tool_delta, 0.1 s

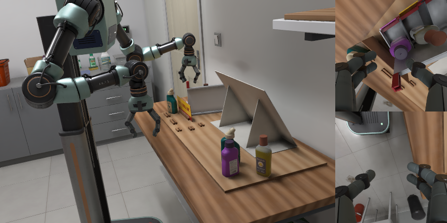R -132 452 1062, 0 100 0, 100 0 2, 57, tips 0 -37 145, 12 36 146, -12 36 146. L 82 452 1776, -6 100 6, 85 8 -52, 51, tips 0 35 145, 12 -34 146, -12 -33 147. Base. Camera 667, -3 34 94, 99 10 0

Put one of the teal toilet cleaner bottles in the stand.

R499500500500500500501t500500500i500501500m500501500 L496484500502500500499t500498500i500501500m500501500
